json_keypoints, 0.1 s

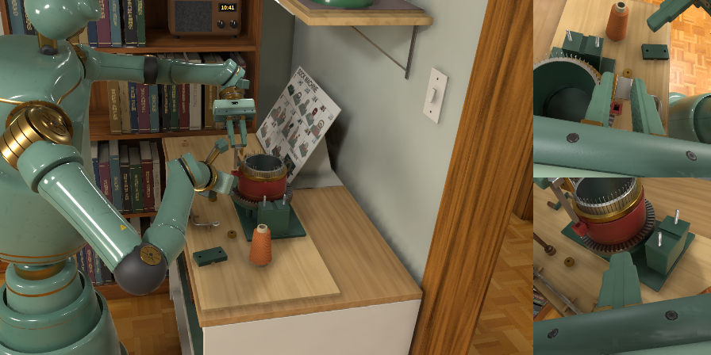R 487 -41 187, 59 63 -50, 73 -69 0, 0. L 526 100 231, 2 -77 -64, -100 -3 0, 20. Base. Camera 282 -1269 882, 20 85 -48, 98 -20 6
{"right": {"points": [415.7, -117.1, 246.9, 479.5, -34.5, 186.9, 494.1, -48.2, 186.8]}, "left": {"points": [522.6, 192.1, 307.5, 505.5, 99.4, 230.7, 545.6, 100.6, 230.8]}, "base": [0.0, 0.0, 0.000]}

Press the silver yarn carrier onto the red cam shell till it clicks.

{"right": {"points": [415.5, -117.0, 247.0, 479.4, -34.4, 187.0, 493.9, -48.1, 186.9]}, "left": {"points": [522.6, 194.0, 304.8, 514.5, 103.7, 225.5, 535.9, 104.1, 225.7]}}
